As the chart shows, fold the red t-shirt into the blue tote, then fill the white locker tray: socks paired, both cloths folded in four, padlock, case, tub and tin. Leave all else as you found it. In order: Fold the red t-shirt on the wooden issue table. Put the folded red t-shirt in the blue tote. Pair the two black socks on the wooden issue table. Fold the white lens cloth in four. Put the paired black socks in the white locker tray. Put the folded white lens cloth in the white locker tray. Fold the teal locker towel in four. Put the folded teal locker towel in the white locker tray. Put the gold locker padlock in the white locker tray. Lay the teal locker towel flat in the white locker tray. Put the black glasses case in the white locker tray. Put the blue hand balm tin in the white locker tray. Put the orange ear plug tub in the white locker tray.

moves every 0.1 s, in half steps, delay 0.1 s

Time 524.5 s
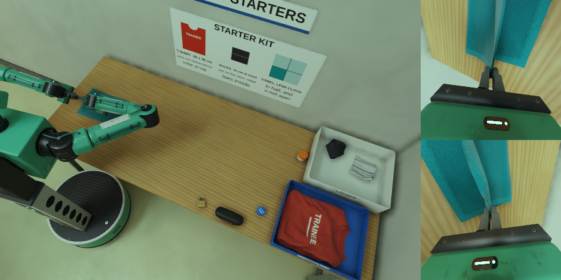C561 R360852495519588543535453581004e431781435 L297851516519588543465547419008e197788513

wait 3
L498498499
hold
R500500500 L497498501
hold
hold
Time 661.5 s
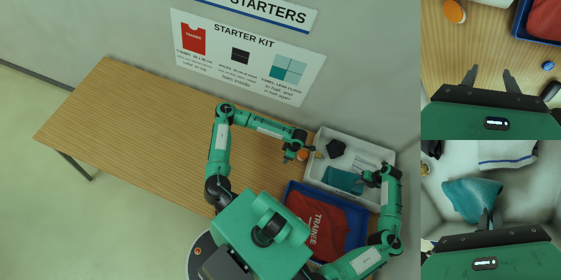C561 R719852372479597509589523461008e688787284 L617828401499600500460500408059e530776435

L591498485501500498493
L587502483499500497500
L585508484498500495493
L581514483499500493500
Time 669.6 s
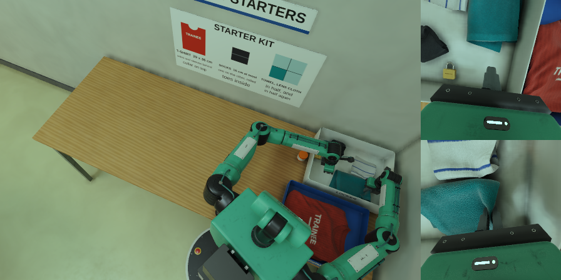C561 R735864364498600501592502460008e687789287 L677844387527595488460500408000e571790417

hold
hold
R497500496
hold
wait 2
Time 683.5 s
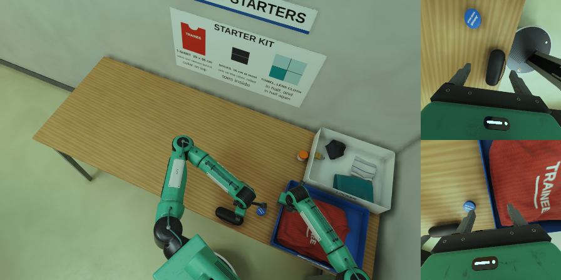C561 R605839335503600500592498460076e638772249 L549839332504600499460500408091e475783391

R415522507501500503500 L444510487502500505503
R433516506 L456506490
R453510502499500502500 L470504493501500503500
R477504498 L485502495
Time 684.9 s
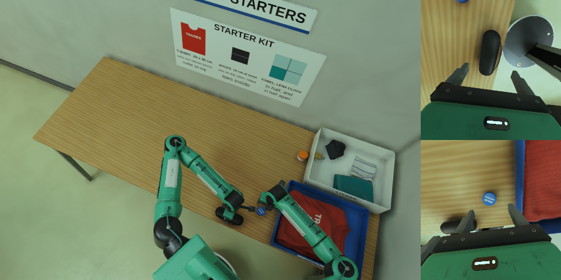C561 R585845337501600500592499460079e632777258 L536842330500600500460500408100e467784392

hold
R499508497 L502510496
R497522496 L502524496
R493540497 L504544497
R490552498501500503497 L505556498
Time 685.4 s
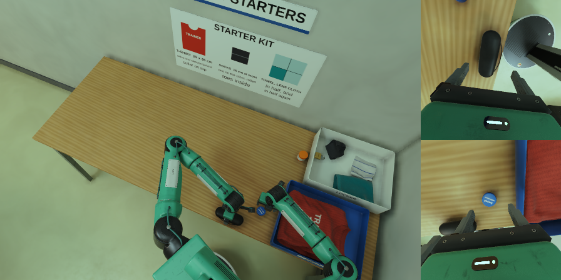C561 R585848337501600500592499460079e631778259 L536845330500600500460500408100e467785392

R490558498e489532508 L505562498
R493554497500500500500 L505558498
R495546497 L504550497
R497544496 L501544498
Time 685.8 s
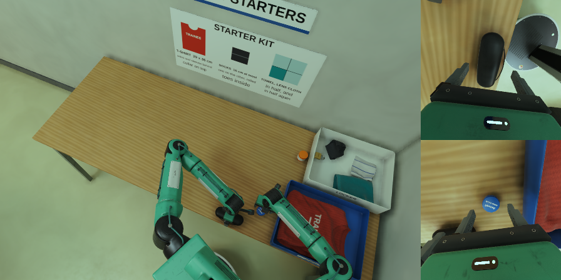C561 R583859337500600500592500460076e630784260 L537858330500600500460500408100e468791390

R499538497 L501540498
R499536497 L501538498
R499528497 L501530498
R499518497 L501518498
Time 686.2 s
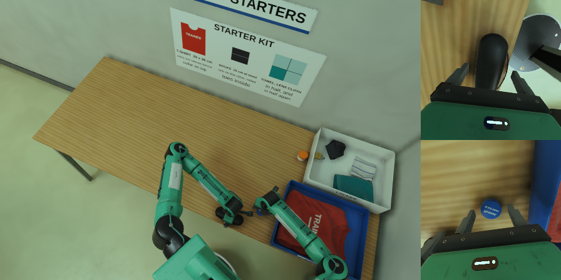C561 R583868337500600500592500460076e628789260 L538867330500600500460500408100e468796389

R499508497 L499508497
hold
hold
hold
R501498498500500500497 L501498498500500500497
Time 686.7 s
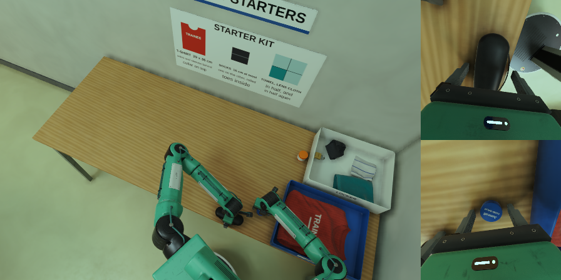C561 R583870337500600500592500460076e628791260 L538869330500600500460500408100e467798389

hold
R499498497500500500497 L501498498500500500497
hold
R499498497502500501497 L499498497500500500497
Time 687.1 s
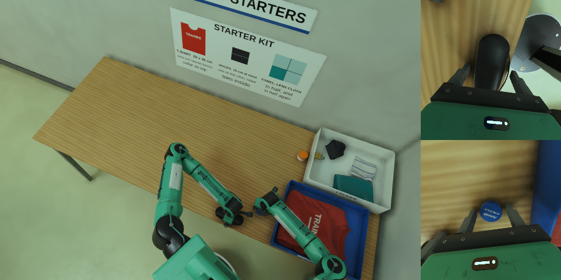C561 R583870337500600500592500460070e628791260 L538869330500600500460500408094e467798389

hold
R501498498500500500497 L499498497500500500497
hold
R499498497500500500497 L501498498500500500497
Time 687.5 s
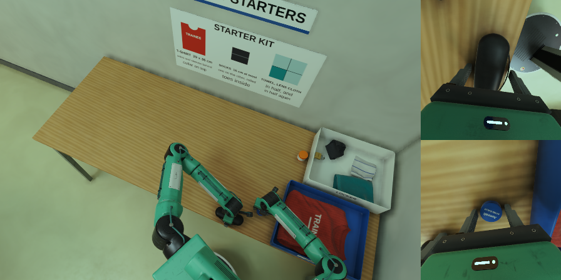C561 R583870337500600500592500460064e628791260 L538869330500600500460500408088e467798389

hold
R499498497500500500497 L500498496502500501497
hold
R501498498500500500497 L499498497500500500497
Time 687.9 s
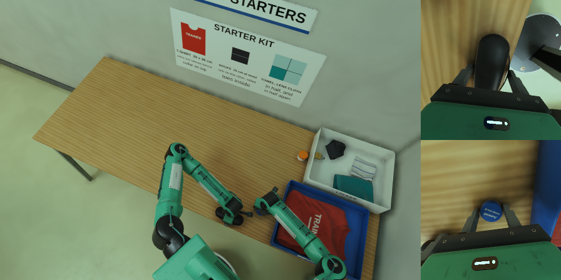C561 R583870337500600500592500460058e628791260 L538869330500600500460500408082e468798389

hold
R501498498501500498497 L501498498500500500497
R499498497
R499498497500500500497 L499498497500500500497
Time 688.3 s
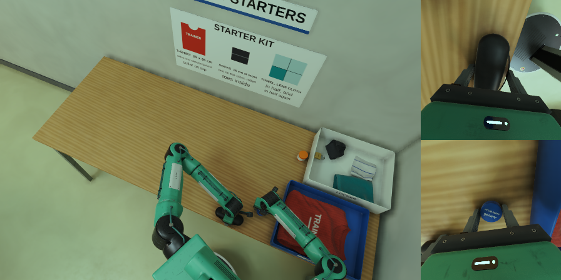C561 R583870337501600500592499460052e628791260 L538869330500600500460500408076e468798389

hold
R499498497500500500497 L499498497500500500497
hold
R500498496502500501497 L501498498500500500497
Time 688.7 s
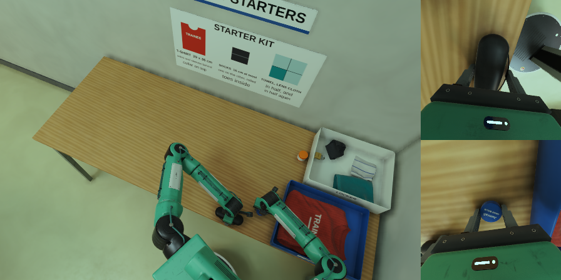C561 R583870337501600500592499460048e628791260 L538869330500600500460500408072e467798389

hold
L501498498502500501497
hold
L499498497500500500497
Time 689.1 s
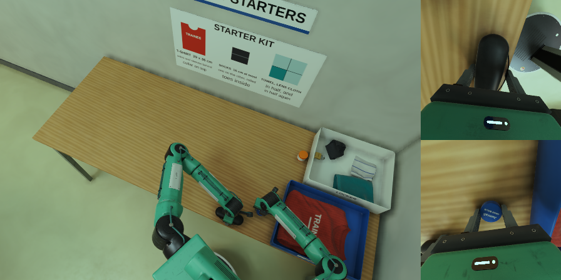C561 R583870337500600500592500460048e628791260 L538869330500600500460500408070e468798389

R499494497 L499496497
R499490497 L499492497501500498497
R501480498 L501484498
R501472498e503482504 L501474498
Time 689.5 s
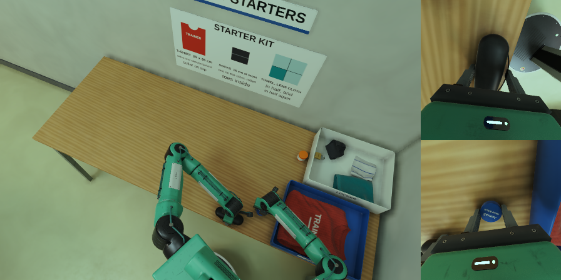C561 R583869337500600500592500460048e628791260 L538868330500600500460500408070e467797389

R501466498 L501470498e506480505
R499464497 L501468498500500500497
R504460497 L505466498500498500500
R509460495500502500500 L512464499500496500500
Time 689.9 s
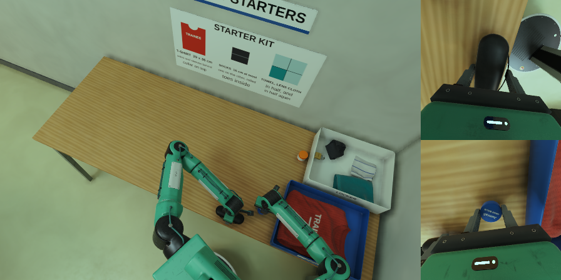C561 R583862337500600500592500460048e629786260 L538862330500600500460500408070e468794390

R520454494 L520458500499492502500
R533450491500504500500 L530454501499486502500
R543446489500506500500 L539450503502482501500
R544444490500506500500 L541450502502482501500
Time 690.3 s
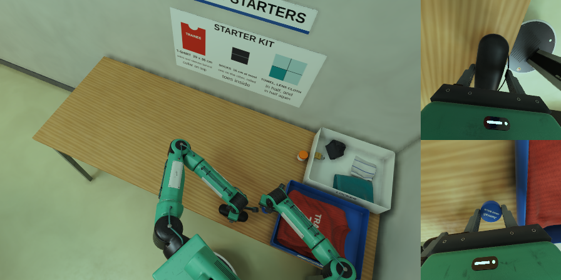C561 R588852336500600500591500458048e632782257 L543853331500600499468499405070e471791390

R543444489500506500500e516468481 L541448502500482500500
R543446489500506500500e516464479 L539450501500482500500
R544450490500506500500 L543454502501480498500e538482498
R550460488498506499500 L547464504500476500500e542484495
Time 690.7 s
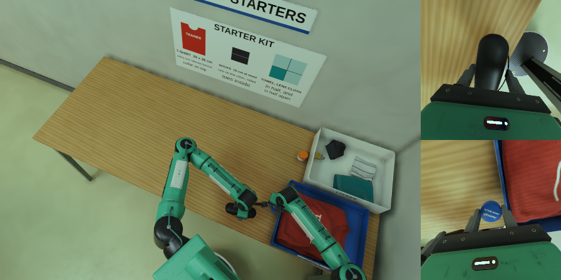C561 R597842334500600500589500454048e636775252 L552844332500600500480500402070e479787391

R558468489500508500500 L557472506501472498500e545484492
R562488485500508500500 L561486506500470500500
R566492487500506500500 L564490510500468500500
R566494487500506500500 L566492511500468500500
